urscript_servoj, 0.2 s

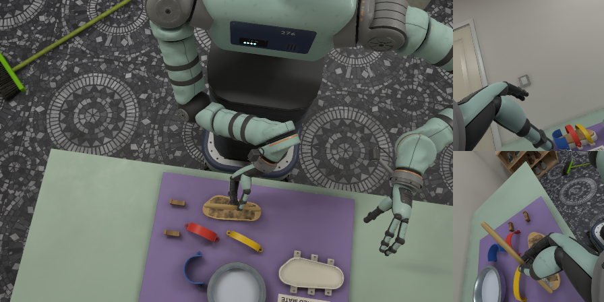R joints 38 -4 -47 106 68 163 -64, 471 -20 100, 97 -1 -24, -18 -67 -72, 2, tips 12 32 104, 17 47 105, 3 47 106. L joints 8 77 -8 133 2 -39 116, 506 280 221, 71 -41 -57, -68 -19 -71, 81, tips 13 10 103, 18 -89 104, 3 -89 105. Torso joints 225. Base. Camera 642 -23 1170, -27 -4 -96, -15 99 0
servoj([0.6587, -0.0772, -0.8158, 1.8436, 1.1794, 2.8517, -1.1168]) # right
rq_move(249) # right
set_thumb([0.012, 0.032, 0.104]) # right
set_index([0.017, 0.047, 0.105]) # right
set_middle([0.003, 0.047, 0.106]) # right
servoj([0.1447, 1.3370, -0.1409, 2.3218, 0.0425, -0.6827, 2.0249]) # left
rq_move(0) # left
set_thumb([0.013, 0.010, 0.103]) # left
set_index([0.018, -0.089, 0.104]) # left
set_middle([0.003, -0.089, 0.105]) # left
set_torso([0.225])
set_base([0.000, 0.000, 0.0000])

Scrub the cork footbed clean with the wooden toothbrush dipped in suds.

servoj([0.6580, -0.0779, -0.8155, 1.8426, 1.1782, 2.8510, -1.1166]) # right
rq_move(255) # right
set_thumb([0.012, 0.038, 0.103]) # right
set_index([0.017, 0.043, 0.104]) # right
set_middle([0.003, 0.044, 0.105]) # right
set_base([0.000, 0.000, 0.0003])
